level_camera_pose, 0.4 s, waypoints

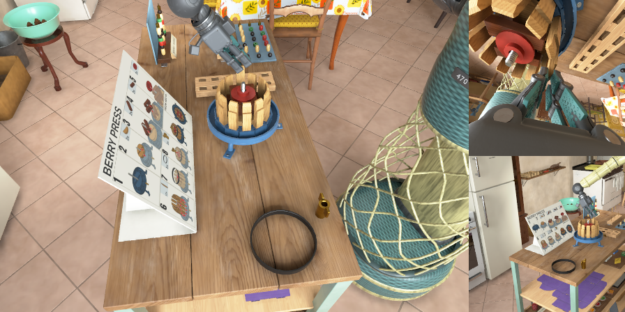R 11 521 776, 57 82 8, -12 -1 99, 8. Base. Camera 726, -1 77 64, 100 1 0
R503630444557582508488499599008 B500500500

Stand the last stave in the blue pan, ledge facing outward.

R503633444557582507489500599000
